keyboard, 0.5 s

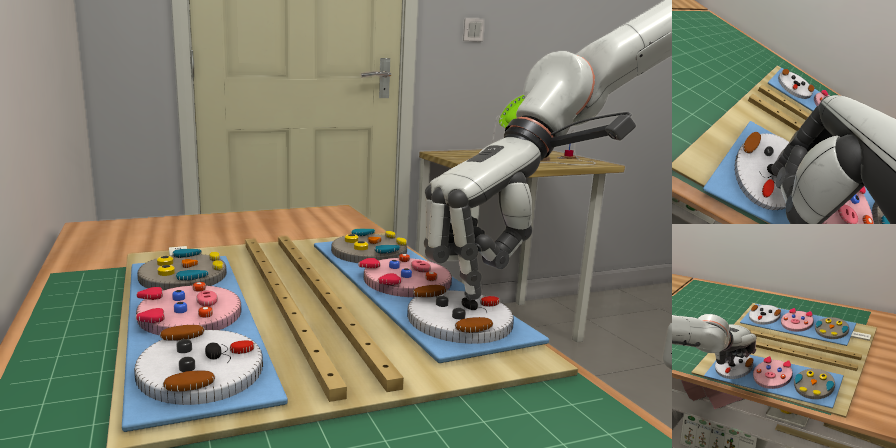R 175 262 674, -5 99 -15, -94 -10 -33, 0, tips 30 63 114, 25 67 177, 9 62 105, -14 57 94, -32 55 85. Base. Camera 321, 0 26 96, 100 -1 0

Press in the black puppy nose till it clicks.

> d4 f15 w1
